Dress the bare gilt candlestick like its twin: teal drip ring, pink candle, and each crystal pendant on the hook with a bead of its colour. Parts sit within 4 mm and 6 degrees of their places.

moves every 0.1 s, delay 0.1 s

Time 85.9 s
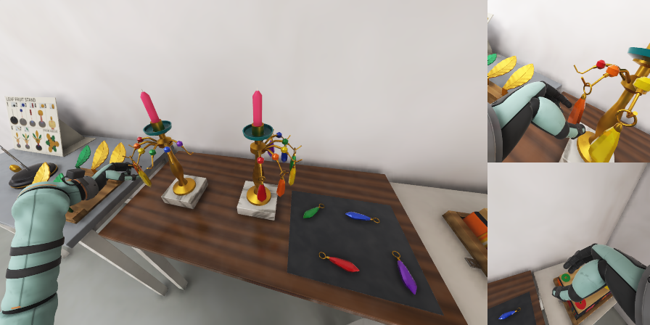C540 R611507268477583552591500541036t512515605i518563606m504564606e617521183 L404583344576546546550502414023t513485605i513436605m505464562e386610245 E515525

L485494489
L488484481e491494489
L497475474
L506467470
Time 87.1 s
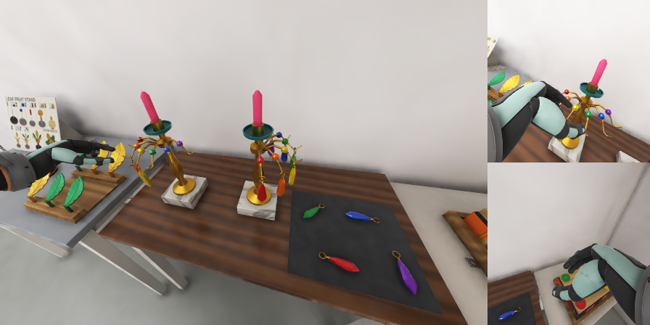C540 R611507268477583552591500541036t512515605i518563606m504564606e617521183 L415550321576548544550501413023t513485605i513436605m505463562e366583240 E515525

hold
hold
hold
hold
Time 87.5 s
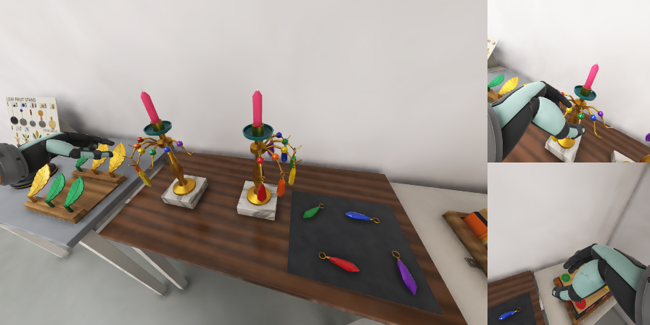C540 R611507268477582552591500541036t512515605i518563606m504564606e617521183 L419545319576548544550501413023t513485605i513436605m505463562e365579241 E515525

B500499499
B498494494
B495483485
B492471475
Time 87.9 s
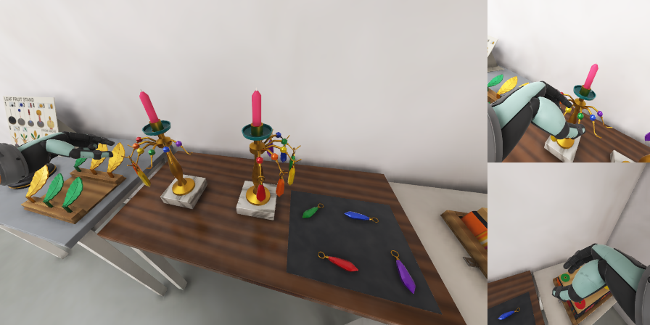C540 R611507268477583552591500541036t512515605i518563606m504564606e618521182 L419545319576548544550500413023t513485605i513436605m505463562e366579241 E515525

B489461466
B486453458
L503497498500500500500 B484446451
B482442447
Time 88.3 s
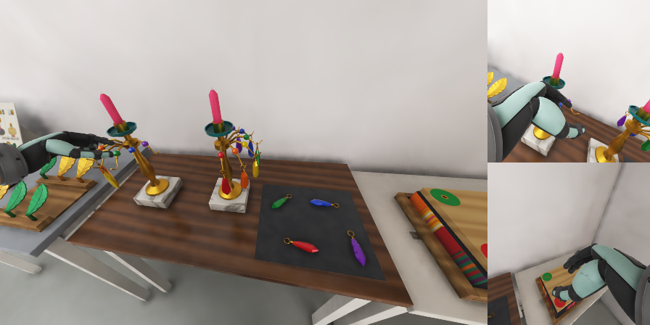C540 R611507268477583552591500540036t512515605i518563606m504564606e617521181 L420545319576548544550501413023t513485605i513436605m505463562e365579241 E515525

B482441447
B482442448
B483444450
L498499499 B485450455
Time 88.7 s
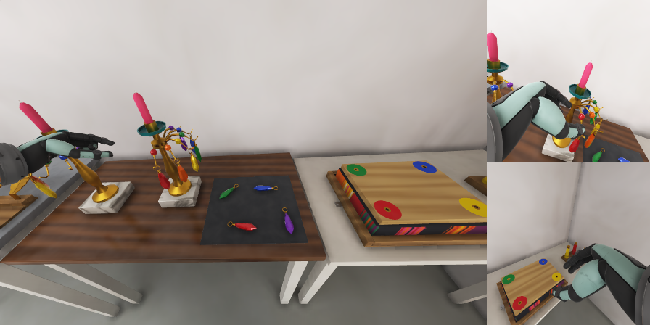C540 R610507268477582552591500541036t512515605i518563606m504564606e617521183 L419545319576548544550500413023t513485605i513436605m505463562e364579241 E515525

B488458462
B490468471
B494479481
B498490491
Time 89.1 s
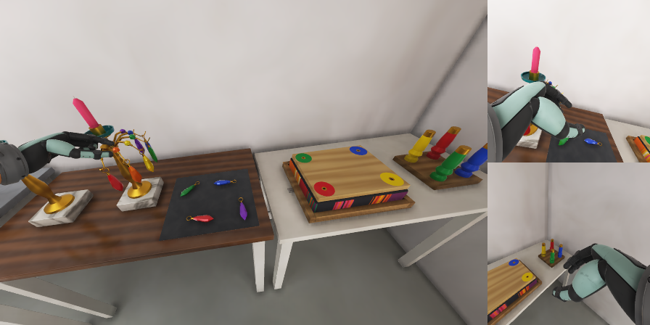C540 R610507268477582552591500541036t512515605i518563606m504564606e616521184 L418544320576548544550501413023t513485605i513436605m505463562e363579242 E515525

hold
hold
hold
hold
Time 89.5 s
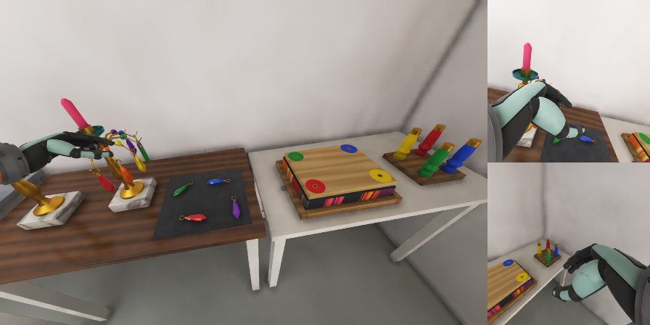C540 R610507269477583552591500541036t512515605i518563606m504564606e618521183 L419545320576548544550500413023t513485605i513436605m505463562e365579241 E515525

hold
hold
hold
hold
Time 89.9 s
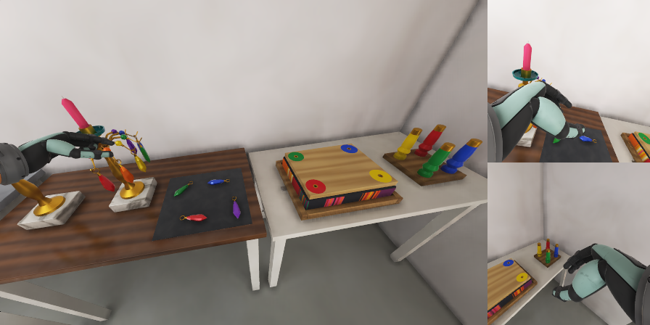C540 R611507268477582552591500541036t512515605i518563606m504564606e617521183 L419545320576548544550500413023t513485605i513436605m505463562e365579242 E515525

hold
E501500
E515501
E542502
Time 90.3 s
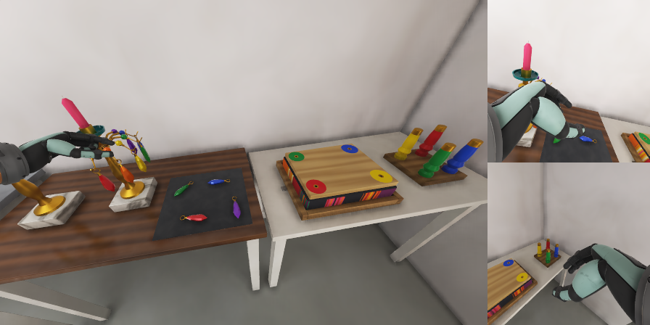C540 R611507268477583552592500540036t512515605i518563606m504564606e617521182 L419545320576548544550500413023t513485605i513436605m505463562e365579242 E516525

E575504
E601505
E610505
E599505
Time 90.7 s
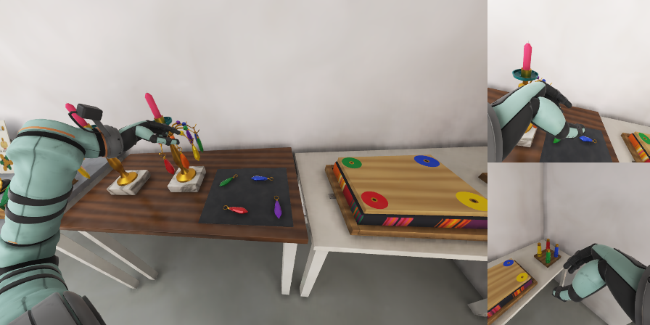C538 R619507230495583556600500509036t512515605i518563606m504564606e598521146 L453545339586548517520500402023t513485605i513436605m505463562e377579283 E534526

E569503
hold
hold
hold
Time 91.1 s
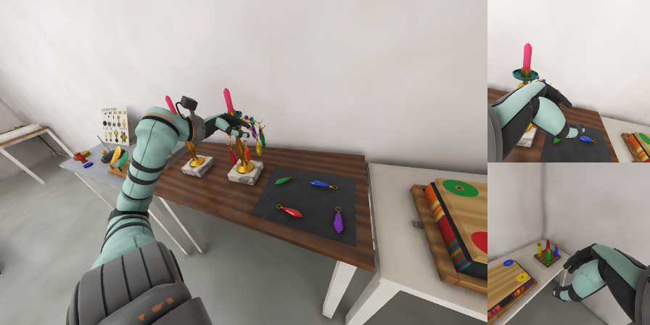C536 R615508194511582555598500480036t512515605i518563606m504564606e571522121 L488546347587548492490500400023t513485605i513436605m505463562e399580315 E551527

hold
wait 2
L501500499500501500500
L510505499500506503500t500506500i500494500
L520512499501513505500
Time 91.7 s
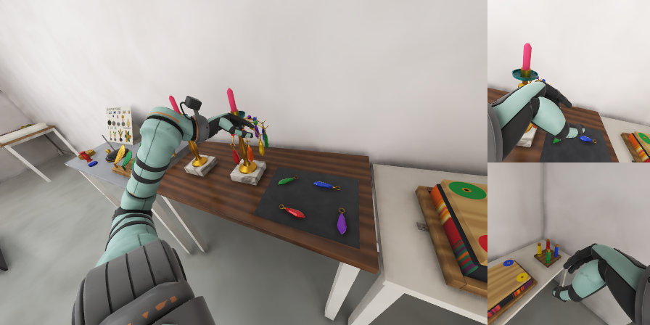C536 R614508193512582555598500479036t512515605i518563606m504564606e570522120 L490546347587548491489500401023t513485605i513436605m505463562e400580316 E552527

L529518500502519507500i500495500
L535521499503524508500t500503500
L537522496504526507500e525499520
L538523492505526506500e530502520
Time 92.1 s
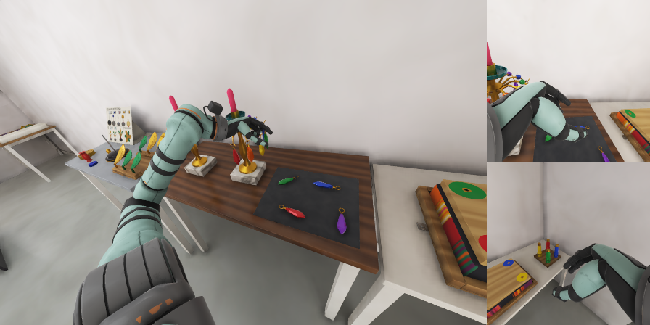C536 R615508193512582555598500479036t512515605i518563606m504564606e570522120 L500553347578556473467500406032t513491605i513430605m505463562e406578322 E552527

L539525490506527505500
L538527488507527504500
L536529486507526504500
L535532484508526504500e542514512
